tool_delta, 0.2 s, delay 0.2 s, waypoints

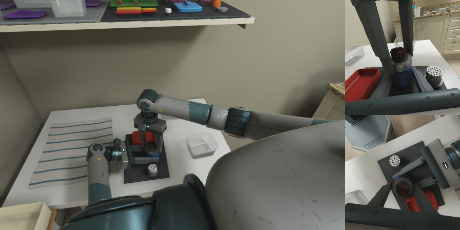R -87 676 596, 0 100 0, -92 0 38, 67. L -81 728 599, 88 37 31, 33 0 -94, 57. Camera 762, 1 63 78, 100 -1 0

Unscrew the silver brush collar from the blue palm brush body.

R500500501500500511451 L500500500501500500490
